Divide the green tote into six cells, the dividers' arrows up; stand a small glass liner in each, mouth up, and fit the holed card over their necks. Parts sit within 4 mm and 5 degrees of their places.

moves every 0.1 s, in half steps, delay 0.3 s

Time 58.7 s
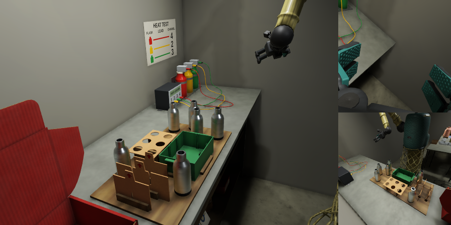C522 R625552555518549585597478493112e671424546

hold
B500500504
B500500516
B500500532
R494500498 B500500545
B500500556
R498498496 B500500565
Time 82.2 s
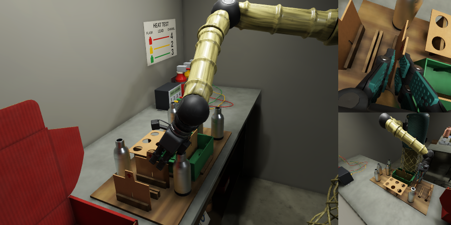C522 R486605416452584524546501589002e556498498

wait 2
R500482500
R502464500
R506450502
R509444509
R520434524
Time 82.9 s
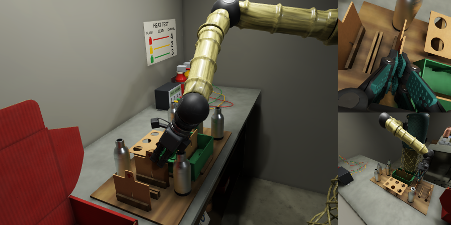C522 R487602416452584524546501589002e557496499

R535426537
R545422546
R550426550500502498500
R552434552e543460568
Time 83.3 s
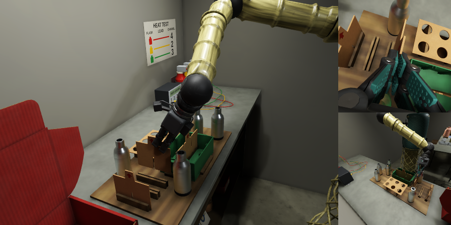C522 R491587421451584523546502589002e562486506

R552444554
R556458559
R558470559
R559484561
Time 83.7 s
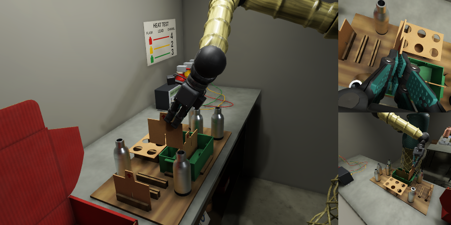C522 R503572432452584523546502589002e571477521

R561494563
R561504563
R556512557
R535524535
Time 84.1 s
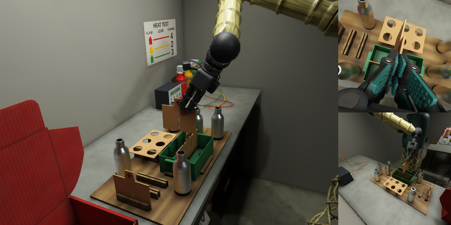C522 R516568445452584523546502589002e582473536

R513534513
R502542502
R500542498e484528499
R500524500e490520499
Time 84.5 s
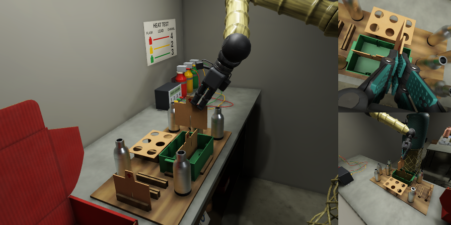C522 R524573454452584524546502589002e587475543

R500508500
hold
hold
hold
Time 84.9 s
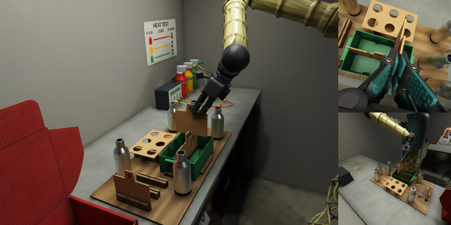C522 R524579454452584524547501588002e585479543

hold
R500512500498500496500
R498526498498502494500
R498534498
R500536498500500498500
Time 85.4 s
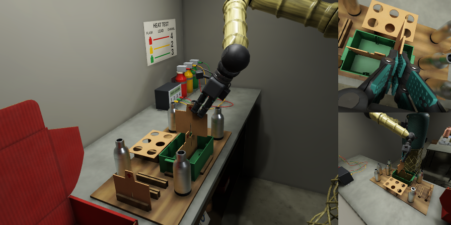C522 R524579454452585524547501588002e584479543

R500530498
R500522498
R500526498
R502534498
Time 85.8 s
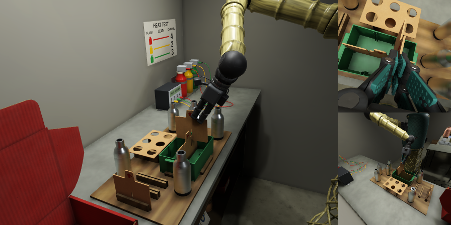C522 R523586454455586524547500588002e582483542

R500538498
R502540500
R502546500
R500550498
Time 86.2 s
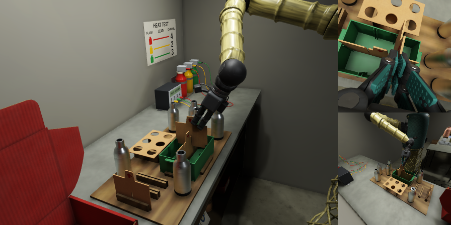C522 R523593453455586524547500588003e579486540

R500538498
R500520500
R502508500
hold
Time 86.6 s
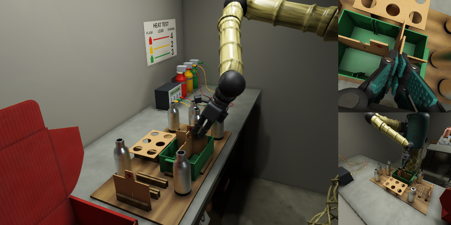C522 R523603453455586524547500588002e576492539

hold
hold
R500500500500500500500
hold
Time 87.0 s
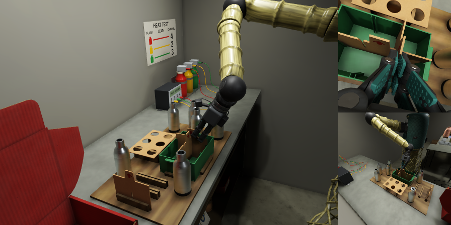C522 R524604453454586524547500588002e576492538

hold
hold
hold
R500500498500500500510
hold
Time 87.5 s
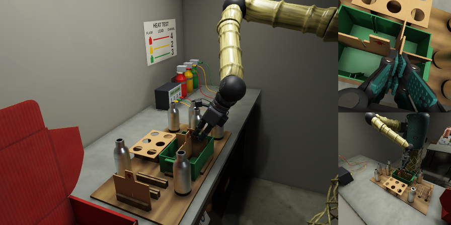C522 R523604453454585524547501588002e576492538

R500500500
hold
hold
hold
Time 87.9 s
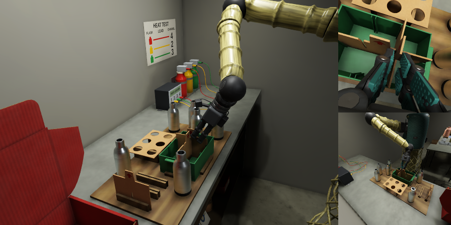C522 R523604453454585524547501588016e576492538

R500480498498500498500
R500460500
R500444500
R498440498500500500503
R489452487
